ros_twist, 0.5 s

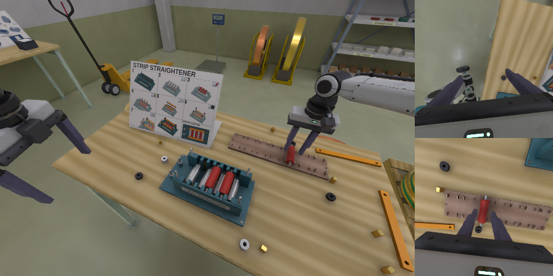R 568 -280 62, -1 0 -100, 30 95 0, 42. L 331 375 179, 0 0 -100, 100 0 0, 128. Base. Camera 150 8 518, 70 7 -72, 10 -100 0

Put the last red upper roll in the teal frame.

right_twist: {linear: {x: -0.001, y: 0.000, z: -0.054}, angular: {x: 0.00, y: 0.00, z: 0.00}}
right_gripper: {position: 0.042}
left_twist: {linear: {x: 0.000, y: 0.000, z: 0.000}, angular: {x: 0.00, y: 0.00, z: 0.00}}
left_gripper: {position: 0.128}
cmd_vel: {linear: {x: 0.000, y: 0.000}, angular: {z: 0.000}}
